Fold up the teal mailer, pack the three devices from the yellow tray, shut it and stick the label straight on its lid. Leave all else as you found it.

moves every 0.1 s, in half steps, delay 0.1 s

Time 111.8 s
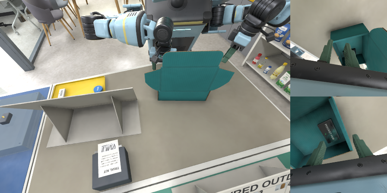C552 R505624376500600500406500534066e432573402 L580607378474597501449487415028e659572417

R396508495499558502500e420504553
R396508495499558502500e427512553
R394508493500558500500e430516556
R394508493500558500500e435514560
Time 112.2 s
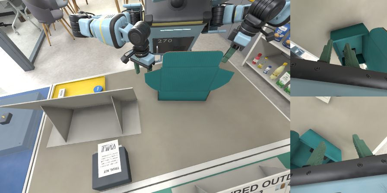C552 R482626375500600500430501571066e415575414 L581607378474597501449487415028e659572417

R394508495502556501500
R396508495502556501492
R394508495499558502500
R394508495499558502500
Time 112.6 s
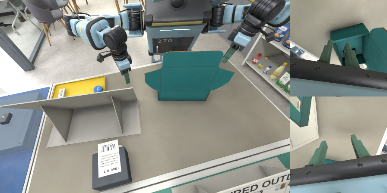C552 R461627374501600500461500592058e406578423 L581607378474597501449487415028e659572417

R396508493500556500500e467514552
R396508495500556500500
R396506495499558502500
R394508495499558502500
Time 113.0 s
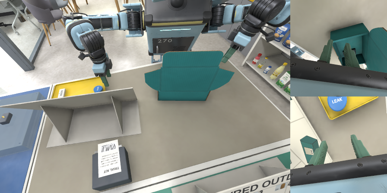C552 R438629372501600500504500600058e398582435 L581607378474597501449487415028e659572417

R394508493500558500500
R396506495500558500500
R396506495499556502500
R396508493499556502500
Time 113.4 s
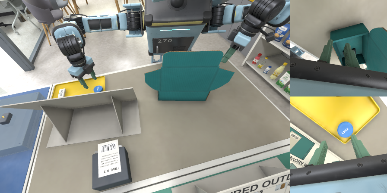C552 R412631371500600500551500586058e393588445 L581607378474597501449487415028e659572417

R394508493500558500500e497502509
R394508495500558500500e498500506
R396506495499556502500e501498498
R396508495499556502500
